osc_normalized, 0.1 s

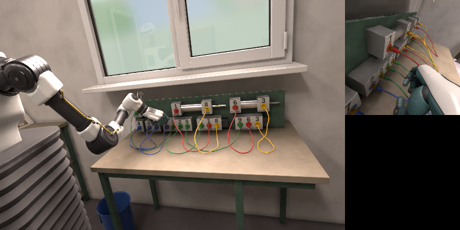R 476 -498 97, 35 -9 -93, -16 -99 4, 14, tips 17 26 107, 17 68 108, 6 43 74, -10 41 66, -21 39 59. Base. Camera -593 -681 478, 95 10 -29, 6 -99 -14

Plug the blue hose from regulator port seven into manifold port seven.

[-0.152, 0.032, 0.056, 0.000, 0.000, 0.000, 0.70, 0.000, 0.000, 0.000, 0.000, 0.000, 0.000, 0.000, 0.000, 0.000, 0.000, 0.000, 0.000, 0.000, 0.000, 0.000, 0.000, 0.000, 0.000]
